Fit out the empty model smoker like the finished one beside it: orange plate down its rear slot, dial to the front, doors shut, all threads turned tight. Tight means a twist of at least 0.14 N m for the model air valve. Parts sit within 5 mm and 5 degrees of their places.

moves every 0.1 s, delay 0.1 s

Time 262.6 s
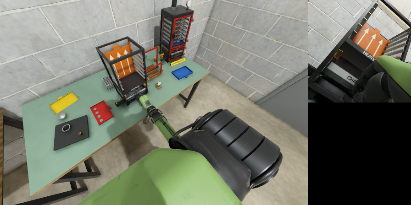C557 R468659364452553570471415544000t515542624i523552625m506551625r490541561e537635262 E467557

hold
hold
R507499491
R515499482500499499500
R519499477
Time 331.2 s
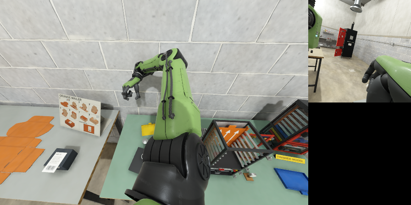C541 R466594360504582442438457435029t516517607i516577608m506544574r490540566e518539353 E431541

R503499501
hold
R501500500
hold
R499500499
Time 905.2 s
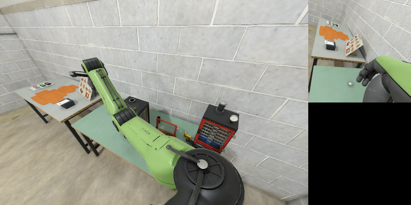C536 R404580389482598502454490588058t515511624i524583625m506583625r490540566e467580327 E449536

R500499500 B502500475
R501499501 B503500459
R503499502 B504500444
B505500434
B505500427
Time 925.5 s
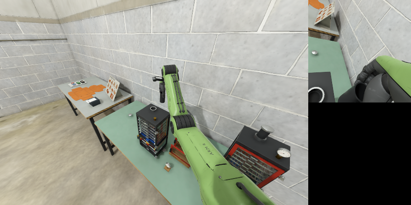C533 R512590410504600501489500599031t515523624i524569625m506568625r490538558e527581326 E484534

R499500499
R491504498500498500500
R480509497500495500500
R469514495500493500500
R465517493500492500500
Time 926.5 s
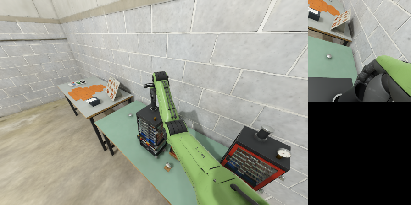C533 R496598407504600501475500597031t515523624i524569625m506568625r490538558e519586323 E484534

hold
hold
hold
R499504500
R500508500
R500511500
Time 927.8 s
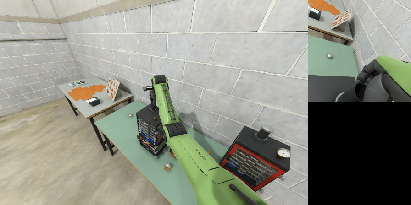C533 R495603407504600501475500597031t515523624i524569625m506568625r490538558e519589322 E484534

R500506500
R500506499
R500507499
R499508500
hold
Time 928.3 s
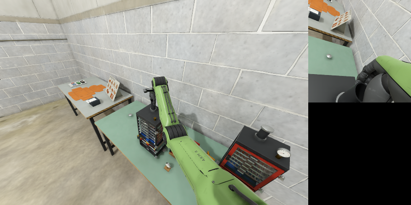C533 R495604408504600504475497597031t515523624i524569625m506568624r490538558e519591322 E484534

hold
R499501502500500500500
hold
hold
hold
R500502500
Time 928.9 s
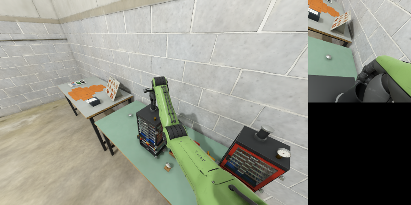C533 R495604408503600504475497597031t515523624i524569625m506568624r490538558e519591321 E484534

hold
hold
R500501501498500499500
R500500501
R499499501498499499500
R499499500498499499500
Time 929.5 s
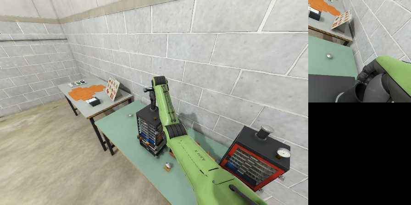C533 R495604408504600503475499597031t515523624i524569625m506568624r490538558e519590322 E484534

R500499500
hold
R500499500
hold
R500500500
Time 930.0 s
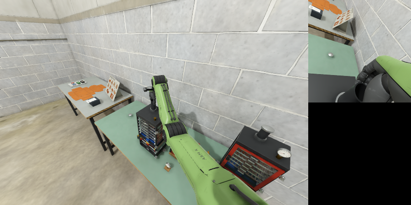C533 R495604408505600501474501596031t515523624i524569625m506568624r490538558e519588322 E484534

R500502499
R500505499
R500506499500501500500
R500506500
hold
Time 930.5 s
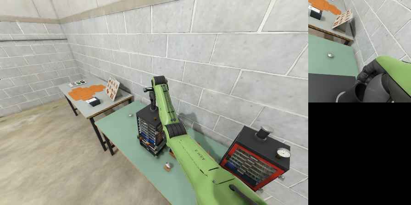C533 R495604408504600502474500597031t515523624i524569625m506568624r490538558e519589322 E484534

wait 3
R500506500
hold
R500506501
R500505501
R500504500
R500503500
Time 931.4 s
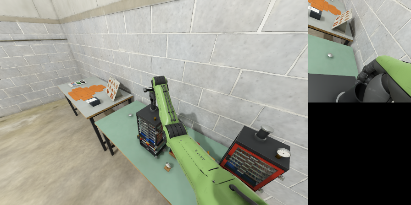C533 R495604408504600502474499597031t515523624i524569625m506568624r490538558e519590322 E484534

R499503502499500500500
hold
R500502501
R501502500
hold
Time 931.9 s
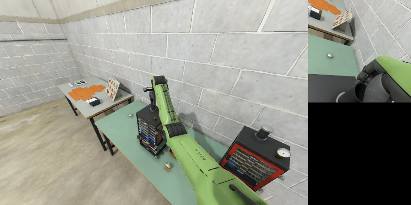C533 R495604408504600501475500597031t515523624i524569625m506568624r490538558e518589322 E484534

R501501501
R501501500
R501502499
R501503499
R501504500
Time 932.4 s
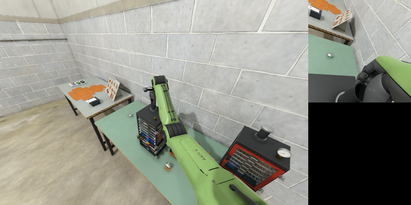C533 R495604407504600501475500597031t515523624i524569625m506568624r490538558e519589322 E484534

hold
R502505500
R502504500
R502503500
R501503499
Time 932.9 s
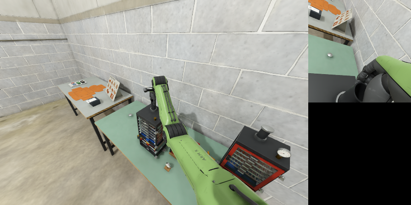C533 R496604407504600502475500597031t515523624i524569625m506568624r490538558e519590322 E484534

R502502499
R501501499
R500502499
R499501500
R499500500
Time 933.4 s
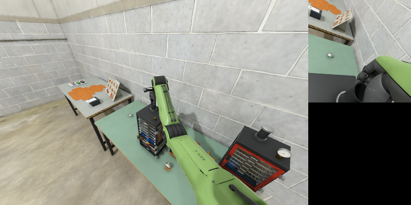C533 R495604407504600501475500597031t515523624i524569625m506568624r490538558e519590322 E484534

R499501500
R500502500
R500503500
hold
R500504500
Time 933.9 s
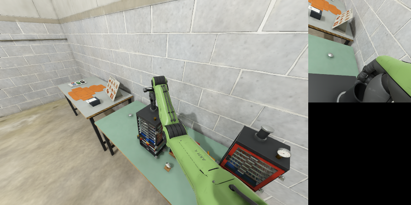C533 R495604407504600501474500597031t515523624i524569625m506568624r490538558e519590322 E484534

hold
R501505500
hold
R501505501
R501506501
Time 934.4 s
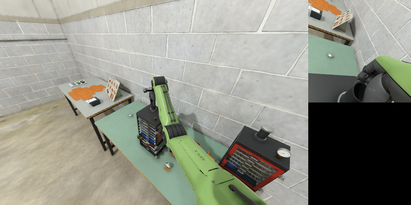C533 R495604407504600501474500597030t515523624i524569625m506568624r490538558e519590322 E484534

hold
hold
R501506501
hold
R501505501
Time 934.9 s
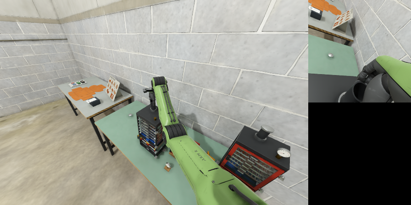C533 R494605407504600502474500597030t516523624i524569625m506567624r490538558e519590322 E484534

R501504501
R502503501
hold
R502502502
hold
hold
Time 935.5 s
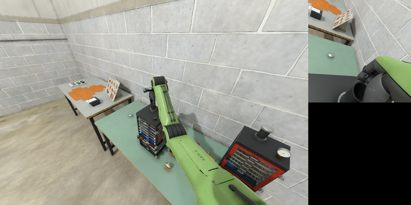C533 R495604407504600501474500597030t516523624i524569625m506567624r490538558e519590322 E484534

R502501500
R502502499
R501501499
R499501499
R499501499
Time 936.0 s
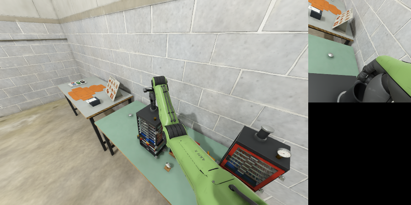C533 R495604407504600501474500597030t516523624i524569625m506568624r490538558e519590322 E484534

R499500499
R498499499
R498500499
R499501499500500500500
R499503499
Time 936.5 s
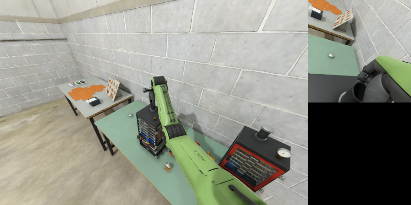C533 R494605406504600501474500597030t515523624i524569625m506568624r490538558e518590321 E484534

R500504500
R500504500
R500504500
R500503499
R500503499
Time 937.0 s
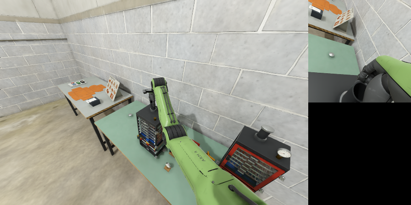C533 R494607406504600501474500597030t515523624i524569625m506568624r490538558e518591321 E484534

R500503499
R500504500
hold
hold
R499501499
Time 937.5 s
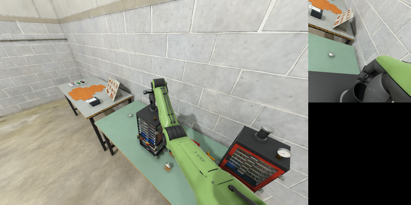C533 R494608407504600501474500597030t515523624i524569625m505568624r490538558e518592321 E484534

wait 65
R499501500499501500500
R500501500498503501500
R500501500498504502500
R501502500498504502500
R501501501498504502500
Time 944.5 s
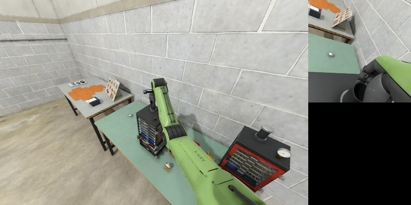C533 R494608407502600499477501597030t515523624i524569625m505568624r490538558e519591321 E484534

R501501501498505502500
R500501500498505502500
R501501500498504502500
R501502500498504502500
R501502500498504502500
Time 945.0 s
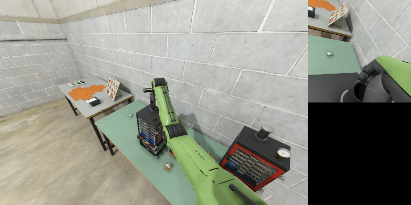C533 R495608407498600496484504599030t514523624i524569625m505568624r490538558e519590322 E484534

R500501500
hold
hold
R500501500500500500500t502511498i499494499m500496499
Rt500501500i500499500m500499500
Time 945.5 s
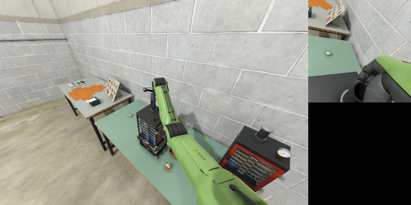C533 R495608407496600494488505599031t514523624i524569625m505568624r490538558e519589322 E484534

Rt500499500i500502500m500502500
Rt500498500i500503500m500503500
Rt500497500i500504500m500504500
Rt501492500i500508500m500508500r500501502
Rt501492500i500508500m500509500r500501504
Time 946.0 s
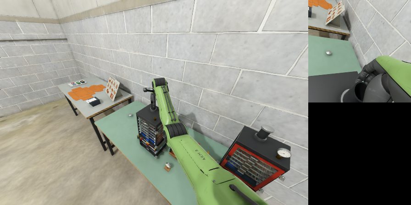C533 R495609407496600494488505599039t514520624i525573625m505573624r490538558e519589322 E484534

Ri499506500m501507501r500502506
hold
Rr500501503
Rr500501502
hold
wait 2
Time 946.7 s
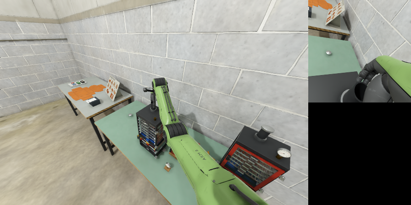C533 R495609407496600494488505599054t515512624i524581625m506581625r490540566e519589322 E484534

hold
R500493500
R499485500
R499478500
R499477499
R500479499
R500483499
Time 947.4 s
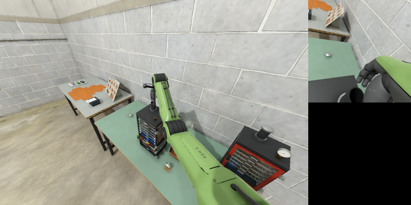C533 R495601407496600494488505599054t515512624i524581625m506581625r490540566e519585323 E484534

R500491500
hold
R500500500500501500500
hold
hold
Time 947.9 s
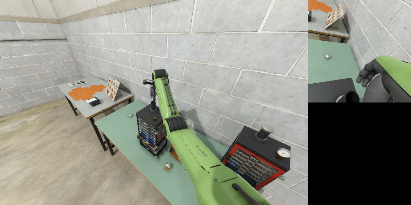C533 R495597407496600494488505599054t515512624i524581625m506581625r490540566e519582324 E484534

R500501500500500500500
hold
E495508
E484531
E469562
E458585
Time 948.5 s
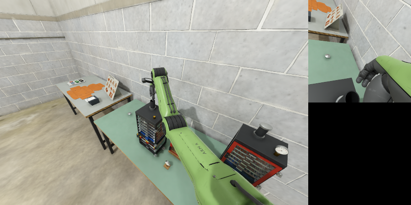C535 R492596407496600494486505599054t515512624i524581625m506581625r490540566e517582325 E483535

E457588
E466568
hold
hold
hold
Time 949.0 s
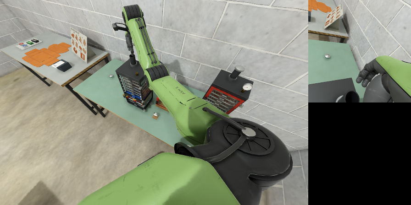C556 R460588408497600494469505595054t515512624i524581625m506581625r490540566e499574331 E472557

hold
hold
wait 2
B500500504
B500500515
B500500532
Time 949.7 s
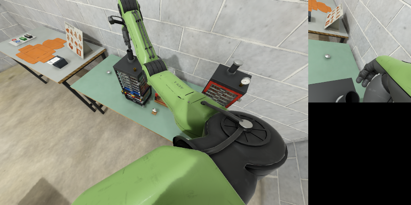C558 R458588408497600494468505595054t515512624i524581625m506581625r490540566e498574331 E471558

R497500499 B500500548
B500500561
R497499499 B500500569
B500500574
B501500575
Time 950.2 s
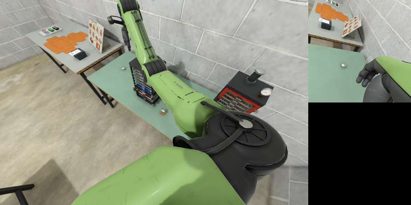C558 R457588407497600494468505594054t515512624i524581625m506581625r490540566e498574331 E471558

R500500500 B501500573
B501500567
B500500557
B501500543
R502499499 B501500528
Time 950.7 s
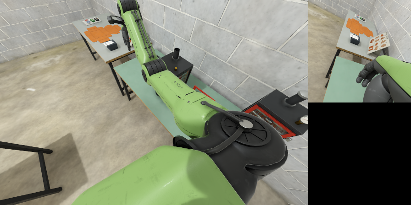C558 R457588407497600493468505594054t515512624i524581625m506581625r490540566e498573331 E471558

B501500513
R503501501
hold
hold
hold
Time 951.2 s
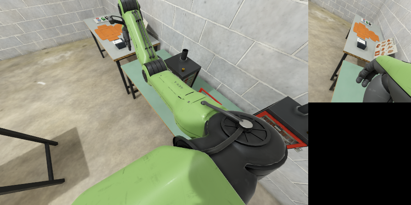C558 R458588408497600494468505595054t515512624i524581625m506581625r490540566e498574331 E471558

hold
R500500500 B501500500
B505500500
B511500500
B518500502
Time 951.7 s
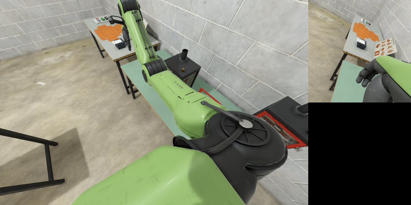C558 R458588408497600494468505595054t515512624i524581625m506581625r490540566e498574332 E471558

B524500503
B530500505
B535500505
B541501505
B546501505
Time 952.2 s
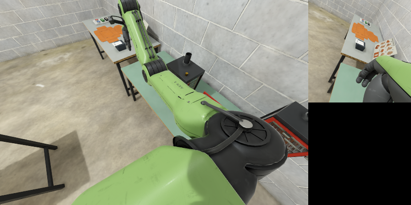C558 R458588408497600494468505595054t515512624i524581625m506581625r490540566e498574332 E471558

B551501504
B556501502
B560501502
B564501501
B567501500
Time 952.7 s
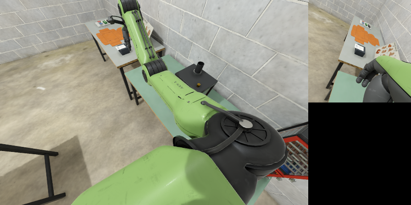C558 R458588408497600494468505595054t515512624i524581625m506581625r490540566e498574332 E471558

B570501500
B573501499
B575501499
B577500498
B578500498
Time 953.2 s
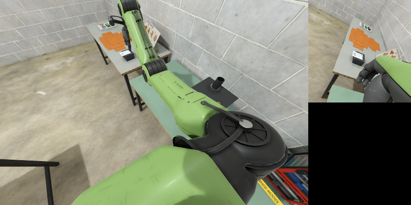C558 R458588408497600494468505595054t515512624i524581625m506581625r490540566e498574332 E471558

B579500499
B579500500
B578500500
B578500500
B576500500
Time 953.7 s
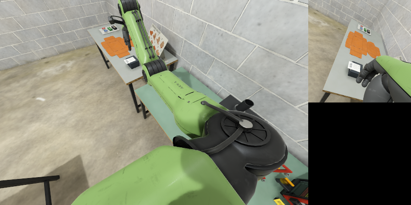C558 R458588408497600494468505595054t515512624i524581625m506581625r490540566e498574331 E471558

B575500500
B572500500
B570500500
B566500500
B563500500
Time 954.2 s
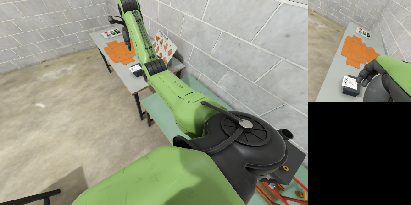C558 R458588408497600494468505595054t515512624i524581625m506581625r490540566e498574331 E471558

B559500500
B555500500
B549500500
B544500500
B539500500
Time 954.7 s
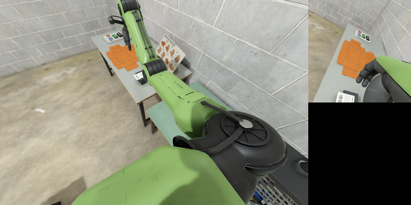C558 R458588408497600494468505595054t515512624i524581625m506581625r490540566e498574331 E471558

B534500500
B528500500
B523500500
B516500500
B510500500
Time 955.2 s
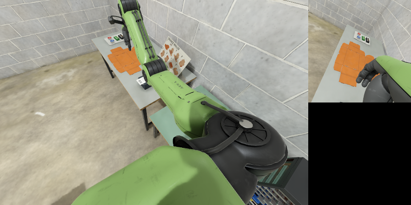C558 R458588408497600494468505595054t515512624i524581625m506581625r490540566e498574331 E471558

hold
hold
hold
hold
hold
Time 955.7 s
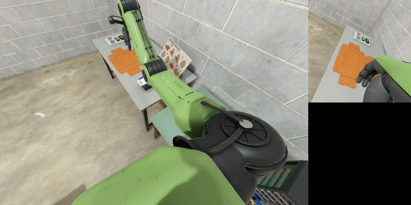C558 R458588408497600494468505595054t515512624i524581625m506581625r490540566e498574332 E471558

hold
B500500497
B500500488
B500500474
R502500500 B500500460
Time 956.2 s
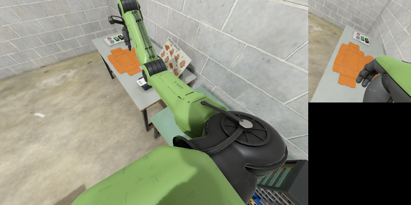C558 R458588408497600494468505595054t515512624i524581625m506581625r490540566e498574331 E471558

B500500449
B500500439
R501499500 B500500431
B500500424
R501499500 B500500420
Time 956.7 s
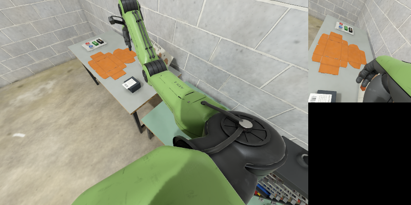C558 R458588408497600494468505595054t515512624i524581625m506581625r490540566e498574331 E471558

B500500418
B500500418
R500500499500500500500 B500500420
B500500425
B500500432
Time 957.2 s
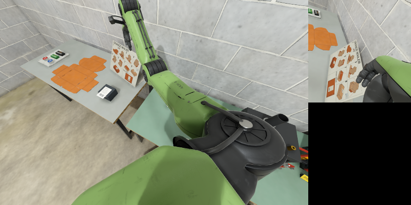C558 R458588408497600494468505595054t515512624i524581625m506581625r490540566e498574331 E471558

B500500441
R499500500 B500500451
B500500462
B500500475
R499500500 B500500488
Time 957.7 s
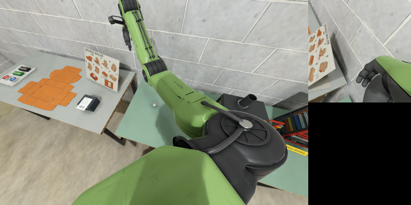C558 R458588408497600494468505595054t515512624i524581625m506581625r490540566e498574331 E471558

R498500499
hold
R499500500
hold
hold
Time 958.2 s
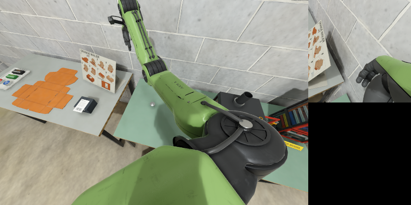C558 R458588408497600494468505595054t515512624i524581625m506581625r490540566e498574331 E471558

hold
hold
R501512501500501500500t500498500i500503500m500502500
R502525502500502500500t500492500i500509500m500508500
R504540503500503501500i500508500m500508500
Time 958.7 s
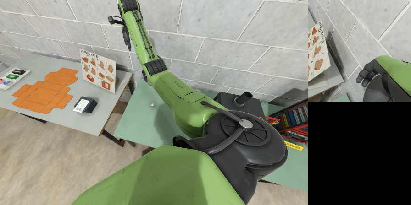C558 R458589408497600494468505595055t515512624i524581625m506581625r490540566e498574331 E471558

R506547504501503501500
R508554502500504501500
R509555500500504501500
R510555497501504501500
R511555495501503501500
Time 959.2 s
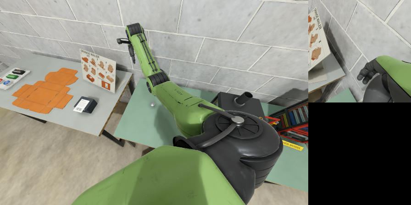C558 R461614409495600494474505596070t515505624i524589625m506589625r490540566e502588327 E471558

R512554493501503501500
R513554492500503501500
R514553490500503501500
R516552488501503501500
R517552486501503501500
